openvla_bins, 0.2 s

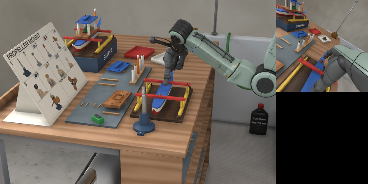R 123 -68 1819, -16 88 45, 20 -42 89, 83, tips 19 -13 147, 20 124 148, 8 53 90, -13 48 79. Base. Camera 804, -1 -91 -42

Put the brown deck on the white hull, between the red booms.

128 124 126 128 128 128 182 128 128 128 128 128 128 128 128 128 128 128 128 128 128 128
